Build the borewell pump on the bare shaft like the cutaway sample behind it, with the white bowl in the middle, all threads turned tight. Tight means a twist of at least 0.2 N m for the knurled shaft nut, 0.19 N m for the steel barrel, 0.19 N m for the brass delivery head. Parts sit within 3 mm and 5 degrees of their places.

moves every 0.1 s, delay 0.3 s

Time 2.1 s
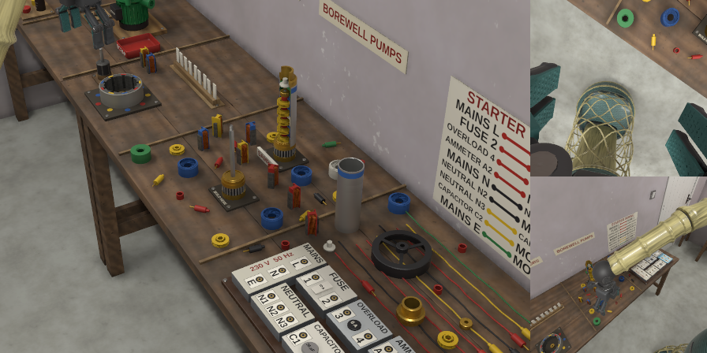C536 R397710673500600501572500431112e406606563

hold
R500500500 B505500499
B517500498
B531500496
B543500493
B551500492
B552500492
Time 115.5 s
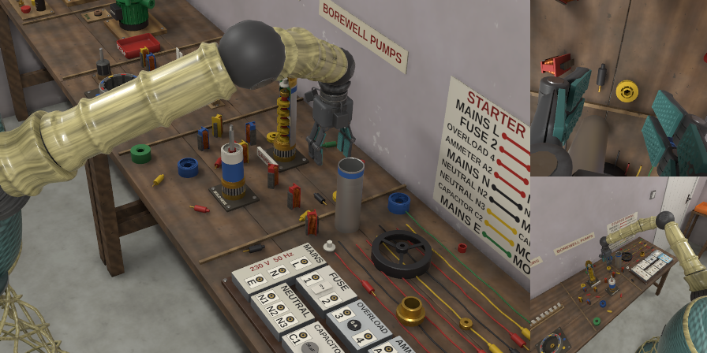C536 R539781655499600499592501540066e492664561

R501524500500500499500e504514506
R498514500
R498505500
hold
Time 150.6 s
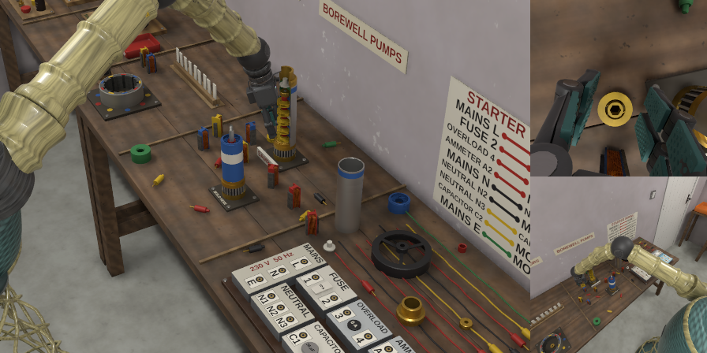C536 R507801719528596501502500400050e442665644

hold
hold
R500500500500500500460
R500500500500500500460
R499500500500500500460
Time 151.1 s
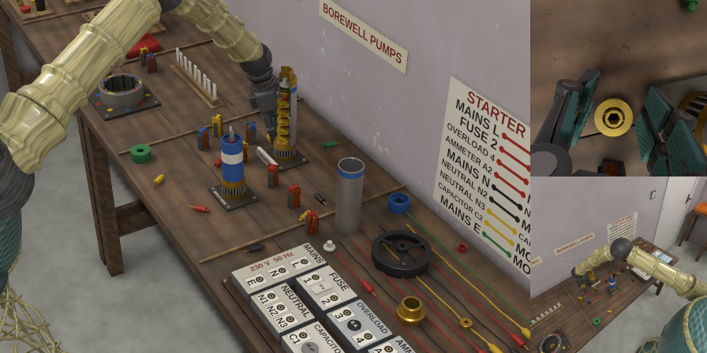C536 R508804719528596501502500400050e443668645

R499500500500500500490
R500493500500500500490
R500482500500500500490
R500469500
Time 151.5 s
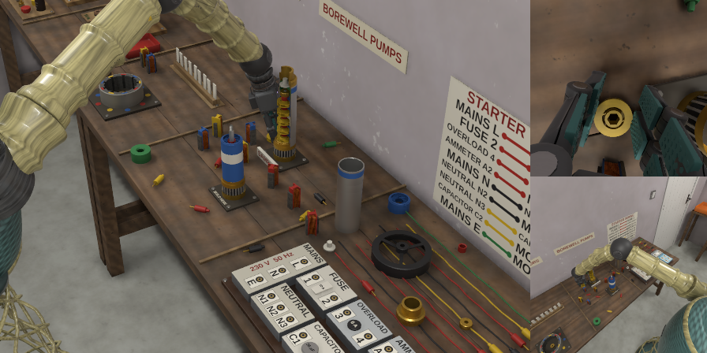C536 R508804719528596501502500400038e443668645

R499460500
R494458498499501500500e494472488
R487460497499503500500
R476463495499504500500
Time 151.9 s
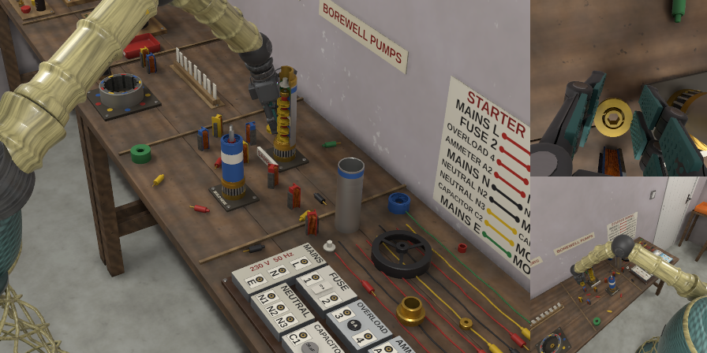C536 R508797719528596501502501400038e442663643

R464468493500504500500
R457473491500504500500
R455475490499504501500
R456476487499504501500
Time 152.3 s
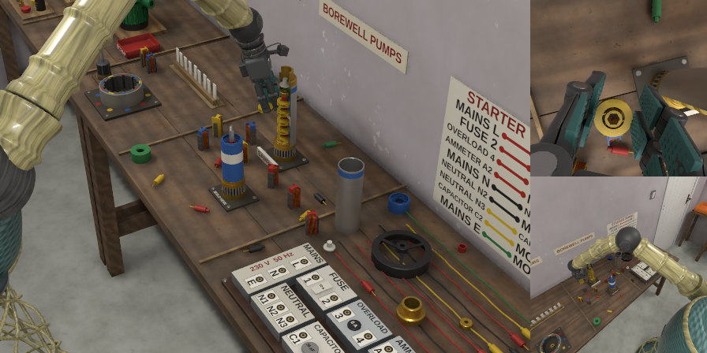C536 R500778717528596500498500400038e436650639

R458475482499504501500e469468487
R465474473500505501500e473467481
R475473465500505501500e477466475
R486475458499505501500e485469472
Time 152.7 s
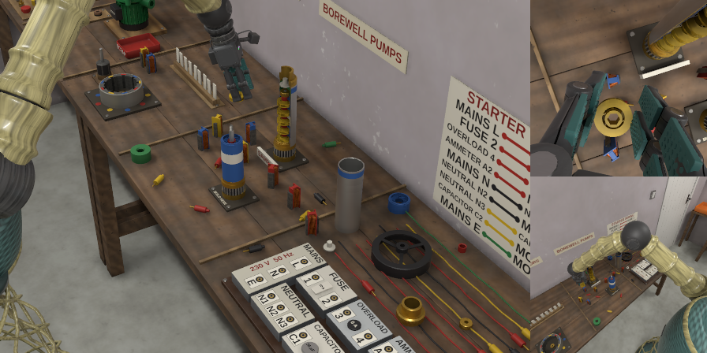C536 R483768713528596498493500400038e420635636

R498478454499505501500e492472470
R507481452499505500500e498475469
R511482451499505500500e501477468
R513482451499504500500
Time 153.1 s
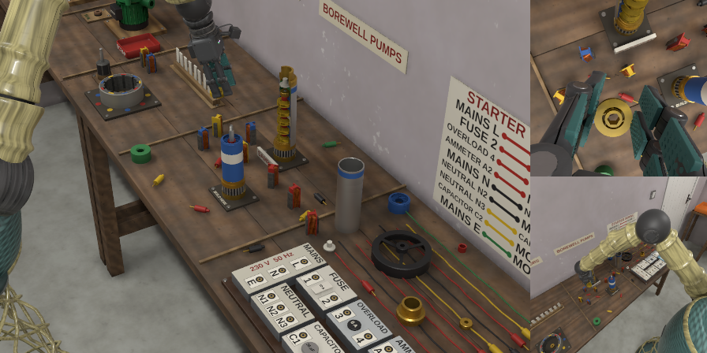C536 R472757699528596497486501401038e410621626

R514482452499504500500
R513484455500504500500
R512485458500504500500
R510491464
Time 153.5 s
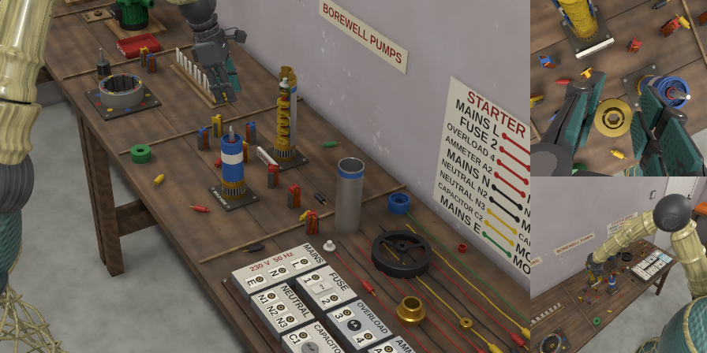C536 R476748675527596494479500402038e409610612

R508501471499502500500
R505510481
R503514492e507504503
R500512498
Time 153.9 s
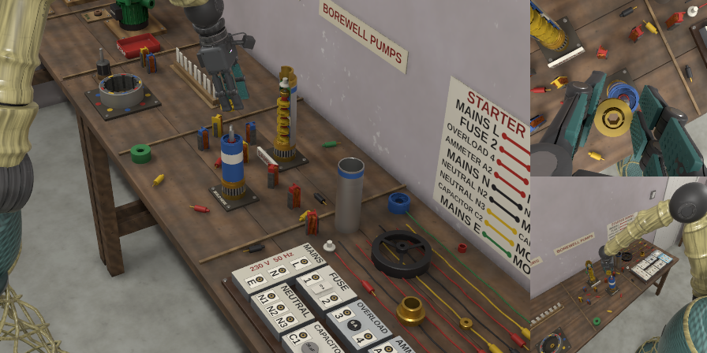C536 R481743658527596494474501403038e408603600

hold
hold
hold
hold
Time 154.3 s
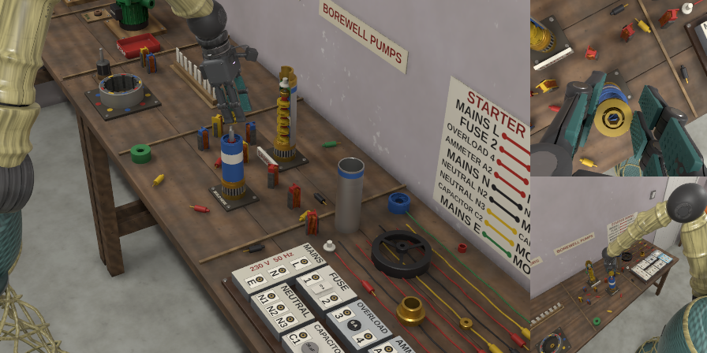C536 R482748654527596493473500404038e411604600

R500505500
R499511501
R499514501
R500514500
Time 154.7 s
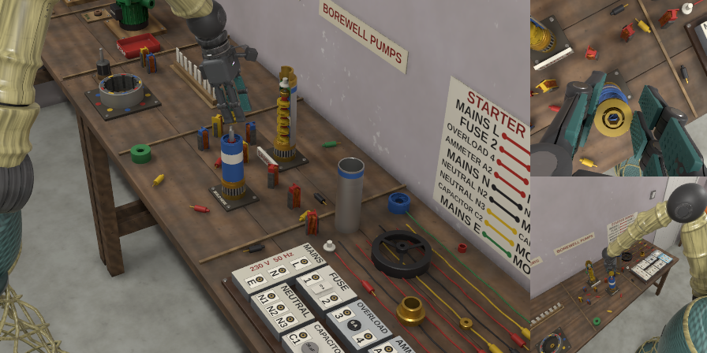C536 R482748654527596493473500404038e411604600

R500513500
R500513500
R499514500
R499514500
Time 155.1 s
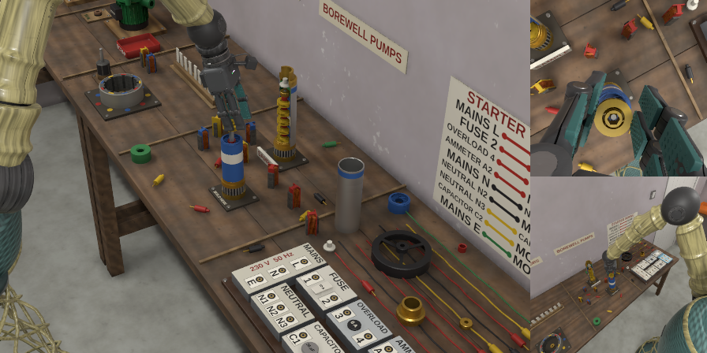C536 R482754654527596493473500404038e412607604

R500514500
R500517500
R500517500
R500516500
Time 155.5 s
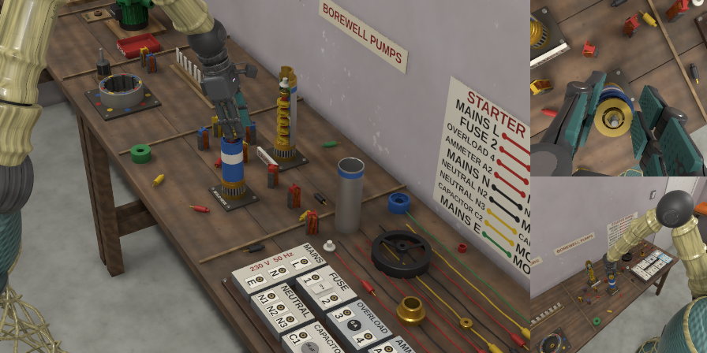C536 R482759654527596493473500404038e413609608

hold
hold
R500506500
R500502500
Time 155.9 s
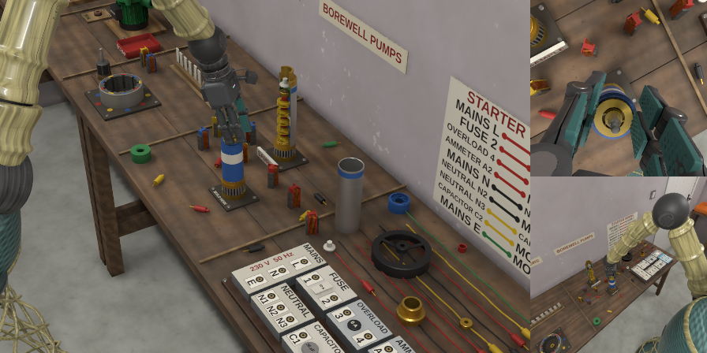C536 R482763654527596493473501404038e414611611

R500500500
hold
hold
hold
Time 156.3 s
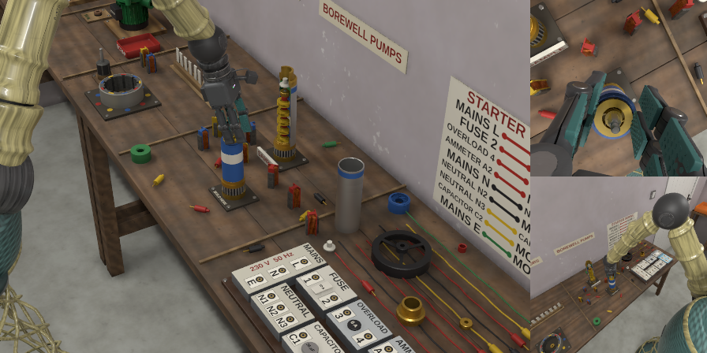C536 R482763654527596493473500404038e414611610

R500500500500500500516
hold
hold
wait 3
R499498500
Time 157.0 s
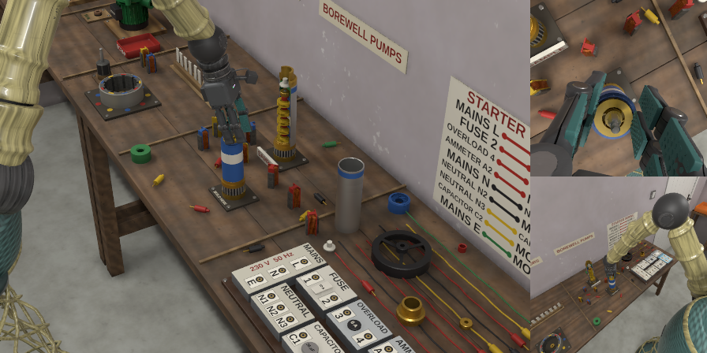C536 R482763654527596493473500404038e414611611

R499488500e500494490
R500477500
R504471498500499500500
R509471496500498500500
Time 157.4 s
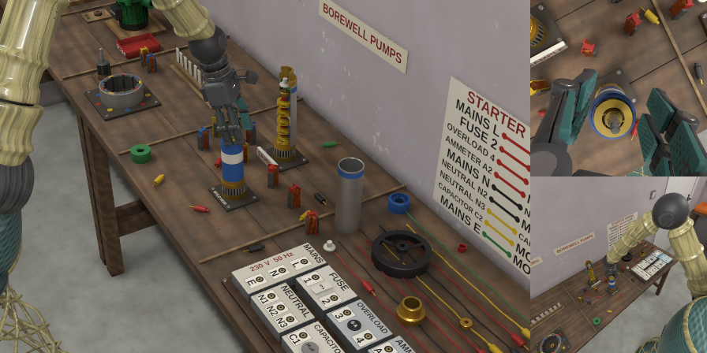C536 R482762654527596493473500404054e414611610

R519480491500496501500
R530490486500494501500
R540497481500492501500e536502473
R545499479500491501500e542505469
